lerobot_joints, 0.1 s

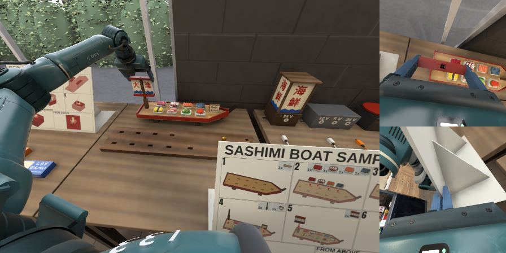R joints -47 116 16 82 -13 101 -96, 337 -363 907, -47 77 -44, 83 21 -51, 3. L joints 98 55 -85 64 -104 73 24, 644 467 973, 52 13 -84, 24 -97 0, 103. Torso joints 280. Base. Head 20 40. Camera 110 29 1219, 73 26 -64, 34 -94 0
{"right_j1.pos": -47.4, "right_j2.pos": 116.4, "right_j3.pos": 16.2, "right_j4.pos": 82.0, "right_j5.pos": -13.2, "right_j6.pos": 101.0, "right_j7.pos": -96.0, "right_grip.pos": 3, "left_j1.pos": 97.7, "left_j2.pos": 54.7, "left_j3.pos": -84.6, "left_j4.pos": 64.3, "left_j5.pos": -103.8, "left_j6.pos": 72.7, "left_j7.pos": 24.1, "left_grip.pos": 93, "t1.pos": 280.5, "forward.pos": 0.0, "left.pos": 0.0, "turn_left.pos": 0.0, "pan.pos": 19.8, "tilt.pos": 39.6}

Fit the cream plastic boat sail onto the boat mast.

{"right_j1.pos": -47.7, "right_j2.pos": 116.4, "right_j3.pos": 16.3, "right_j4.pos": 81.8, "right_j5.pos": -12.9, "right_j6.pos": 101.4, "right_j7.pos": -96.1, "right_grip.pos": 0, "left_j1.pos": 97.5, "left_j2.pos": 54.8, "left_j3.pos": -84.6, "left_j4.pos": 64.4, "left_j5.pos": -103.9, "left_j6.pos": 72.4, "left_j7.pos": 24.2, "left_grip.pos": 83, "t1.pos": 280.5, "forward.pos": -0.1, "left.pos": 0.0, "turn_left.pos": 0.0, "pan.pos": 19.8, "tilt.pos": 39.5}
